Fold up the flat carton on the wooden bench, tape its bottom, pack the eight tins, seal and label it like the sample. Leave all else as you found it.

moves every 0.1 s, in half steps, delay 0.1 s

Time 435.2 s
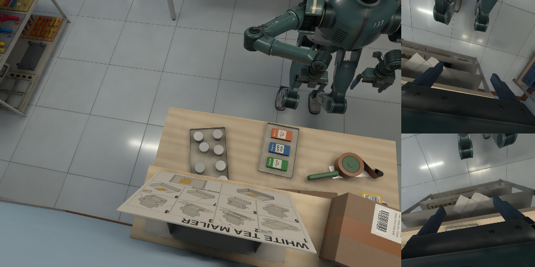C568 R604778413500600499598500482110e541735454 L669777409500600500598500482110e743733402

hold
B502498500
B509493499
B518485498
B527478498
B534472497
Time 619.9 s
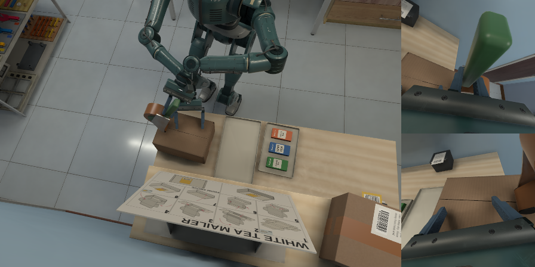C568 R470772367498555417400500502100e421743470 L451731361452553430414456526022e552704403

R488524521 L505502497
R492522506 L529506492501500502500
R493524502 L555508482502500507500
R496524499506502500500 L572510474503500511500
L574510473505500512500
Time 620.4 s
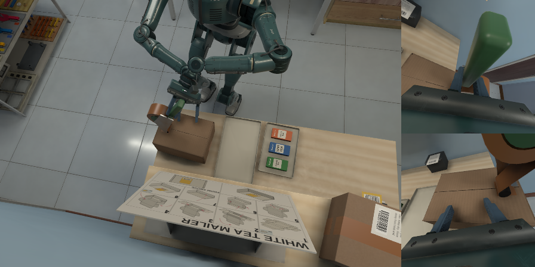C568 R467773374493553416400500508070e416744472 L456731360451552430415454525022e558705404

L574510475506500510500e575512521
L574510475504500509500
L574510475503498511500
L572512474504498514500
L572512472504500514500
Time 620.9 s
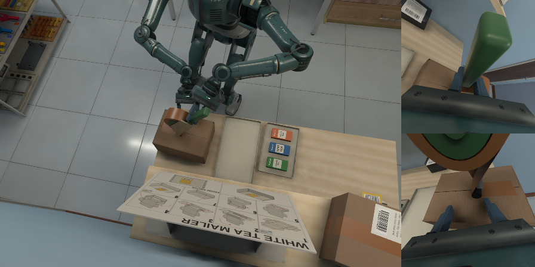C568 R467774374493554416400500508070e416745472 L476733354445549432421444524022e579711409

L572514474504500514500
L572514474504500514500
L572516474504500514500
L572514472504498514500
L572514472504498514500
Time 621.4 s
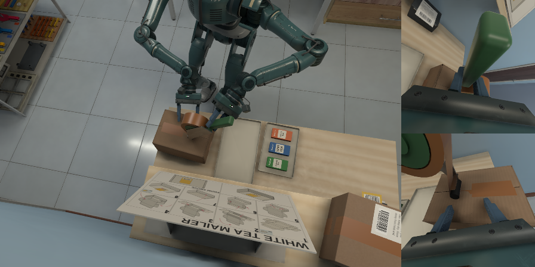C568 R467774374493554416400500508070e416745472 L495737348439544434429433522022e595716419

L567514475505500512500
L563514476504500514500
L556514478506500514500
L552514479506498514500
L547514482504498514500
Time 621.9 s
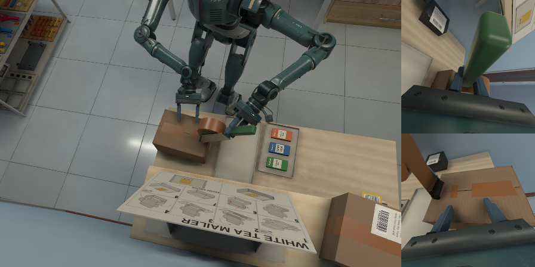C568 R467774374493554416400500508070e416745472 L512740343434539436438424518022e604719428

L544514483504498516500
L535512487503500513500
L524510490502500509500
L510504494500500506500
L503502497
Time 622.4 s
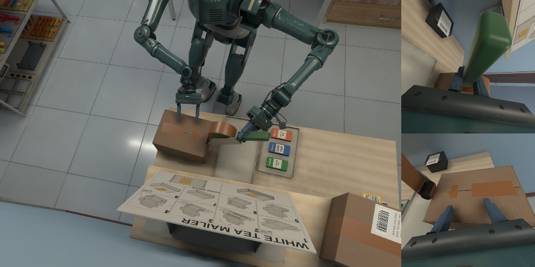C568 R467774374493554416400500508070e416745472 L522744339430534437446418516022e608720432

hold
L498500499501500502500
hold
L498500499
L505506497501500504500
L510512494502500507500
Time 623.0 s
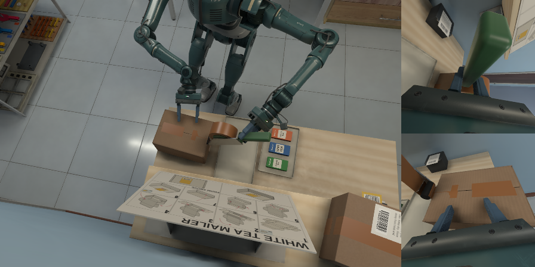C568 R467774374493554416400500508070e416745472 L523744339430533437447417516022e608720432

L508516494
L499518498
L489518503
L484516504
L480522505
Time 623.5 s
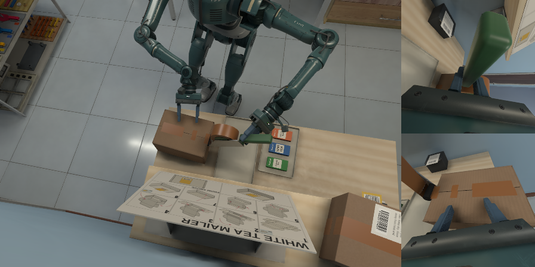C568 R468774374493554416400500508070e416745472 L524748339430532437448416515022e608720432

L478524506
L478512506501500504500
L474504509501500502500
L466492511501502496500
L461480514500502492500e491490489
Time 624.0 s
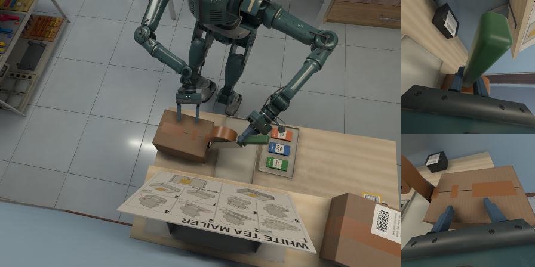C568 R467774374493554416400500508070e416745472 L522753339432535436443419516022e607721431

L456474517497502489500e489488487
Re502502501 L453472518495502488500e486488484
L451474518496502486500
R496522501 L450472515497502487500
L457478511498502491500
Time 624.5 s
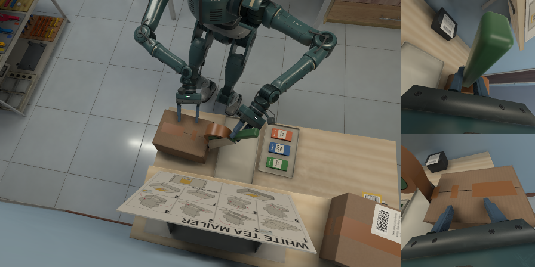C568 R467774374493554416400500508070e416744472 L515747342440545433427434521022e604718428

L471486508
hold
L489496503504500509500
hold
hold
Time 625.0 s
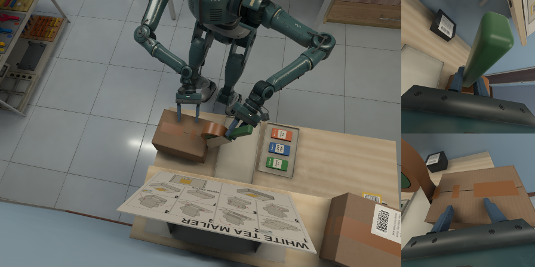C568 R467774374493554416400500508070e416744472 L512745343443547433424439522022e602717425

hold
L507496498505502512500
L521496493504502516500
L537496487504500514500
R498520501 L542494485502498509500
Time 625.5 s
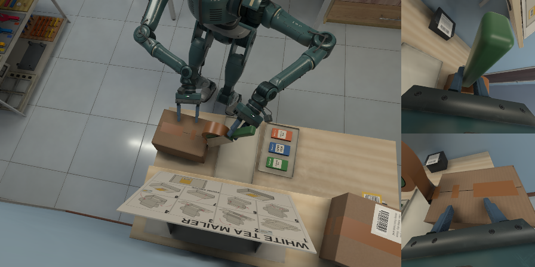C568 R467774374493554416400500509070e416744472 L514744342440545434428435522022e603717427

R496506505 L542478485502498507500
R495486509 L544460485502500509500
R494454513 L546436484501500511500
R498428516 L547426486501500511500
R499448512 L529444494
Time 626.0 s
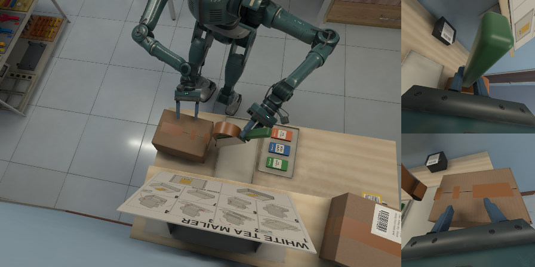C568 R467768376493556417400500509070e415742472 L526735338437543435432430520022e607718431

R499480504
hold
hold
L499498502
hold
L473494509501500498500
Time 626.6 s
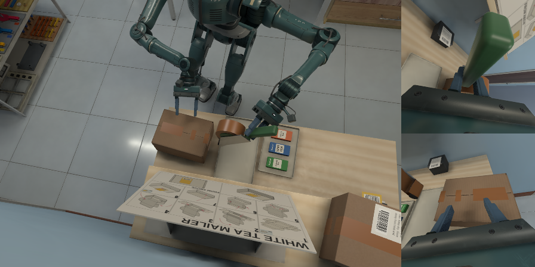C568 R467763377493556417400500509070e413739472 L528731337437542435432429520022e608718432

L425488525498500491500
L383480538496500486500
L370478542496500484500e443472443
L374478542496500484500e432462439
L376478542496500484500e423456441
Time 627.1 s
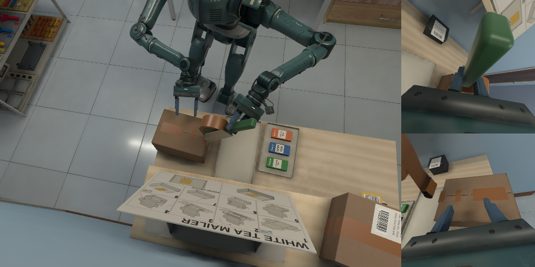C568 R466763377493556417400500509070e413739472 L508728343441546433426436521022e600714424

L374478542496500486500
L374478542494502486500
L375478540494502484500
L377478540496500484500e378452462
R504512495 L377476540496500484500
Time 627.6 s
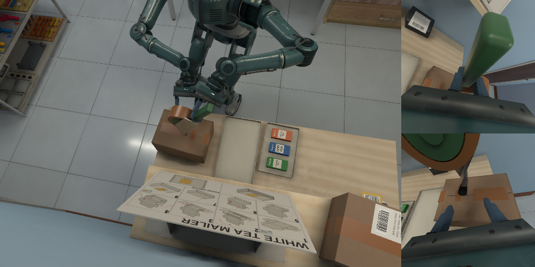C568 R467763377493556417400500509070e413739472 L476723353449551431417450524022e576704409

R506532485 L377476540494500484500
R509538482 L375478540494500484500
R505524489 L375476540494500486500e360460511
L374474542496502486500
L376472542494502486500
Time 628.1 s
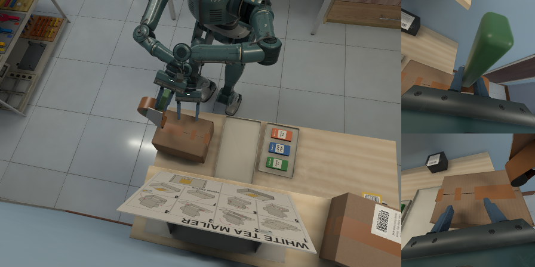C568 R468769374493556418400500509070e416742471 L443717363458556428410464526022e541692406

L374476542494500484500
L377478538494500486500
R498504499 L406500532495502488500
R498516499 L456538515496502491500
R498528499 L501572496498500493500
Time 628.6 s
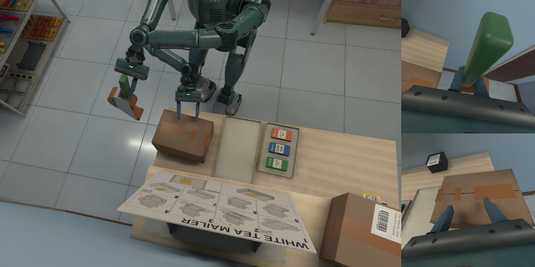C568 R468769374493556417400500509070e416742471 L412713373466558426406479527022e506689419

R496532499 L522588488499500496500
R496528499 L530586488499500498500
R498520499 L532574490499500498500e525520476
R499522502 L530564490
L528556489
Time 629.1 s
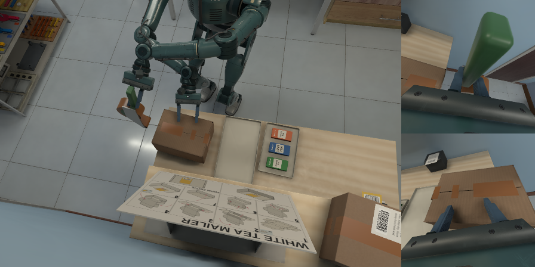C568 R467773374493554416400500509070e416744472 L416733372468558425405484528022e509697415

L528544489502500501500
L528526489
L527512491
L527504491
L528500489
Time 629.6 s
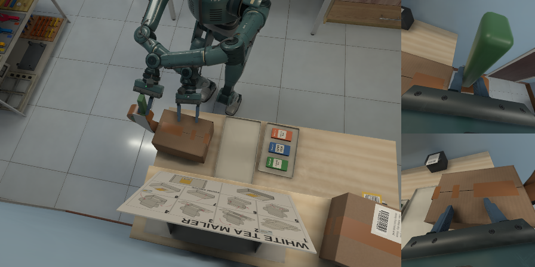C568 R467774374493554416400500509070e416745472 L424743370468558425405484528022e516700410

L526498489
L524498490
hold
hold
hold
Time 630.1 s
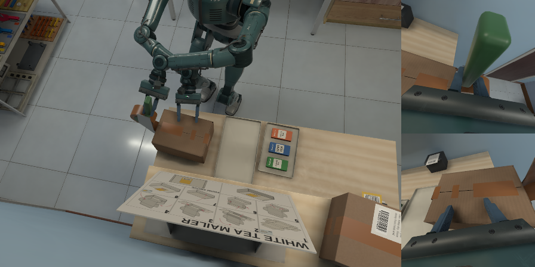C568 R467774374493554416400500509070e416745472 L428743369465557426407479529022e522700408

L510490493
L512478493498498491500
L512468493
L512470493498498493500
L512472493498498493500
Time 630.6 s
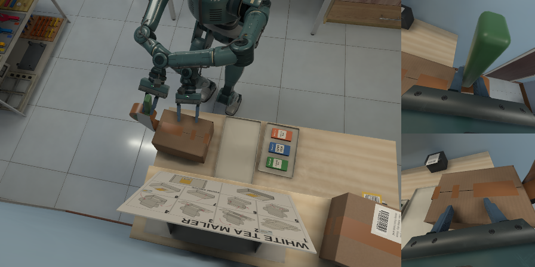C568 R467774374493554416400500509070e416745472 L428738369464558427407478528022e523698408

L513472491499498496500
L519476491500498500500
L526484489501498504500e526486497
L530492488501498504500
L532498488501498504500
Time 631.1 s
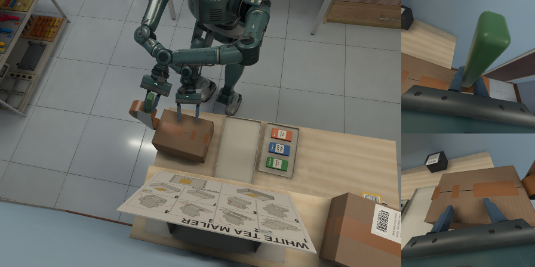C568 R467774374493554416400500509070e416745472 L432732367461557428408471528022e528696407

L532502488503498505500
L531506486503498503500
L531508486501498502500
L533508486502498501500
L535508485501498498500
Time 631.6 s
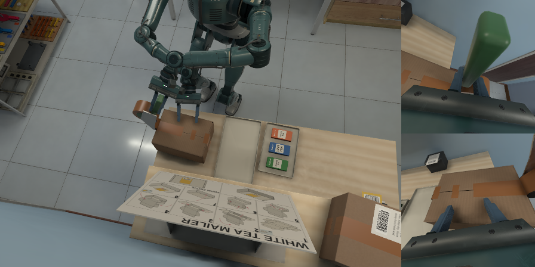C568 R467774374493554416400500509070e416745472 L438732366455554429412461526022e537697405

L535510485501498496500
L535514485501498496500
L530518488501500496500
L529520487502500499500
L529520487504500499500
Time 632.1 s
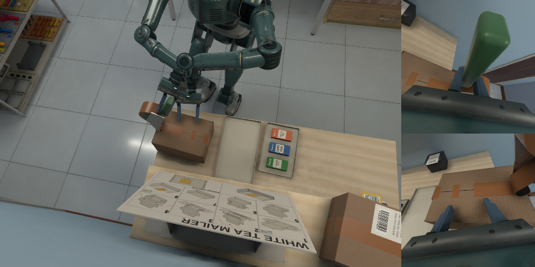C568 R467774374493554416400500509070e416745472 L446731363453552429414457526022e546699404

L529520487504500499500
L526520489
L517520492
L508518494
hold
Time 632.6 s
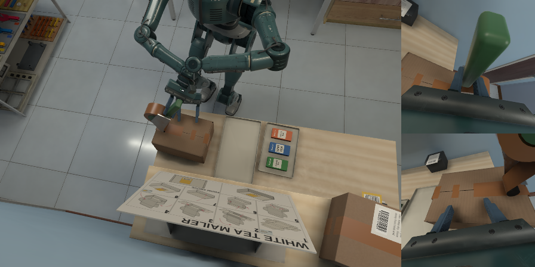C568 R467774374493554416400500509070e416745472 L452731361450551430415453526022e554701404

hold
L529520487503498497500e524502503
L555524480504498501500e552508506
L572526474505500504500e566512510
L570526474506500502500
L568524473504500501500
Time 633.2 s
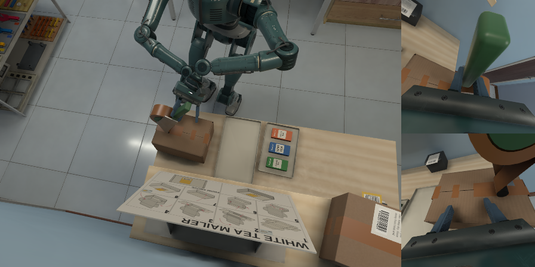C568 R467774374493554416400500509070e416745472 L460732359448550431418448525022e563703405

L567526475504500501500
L567526475504500501500
L567526477505498504500
L565526477505498504500
L565526477505500504500
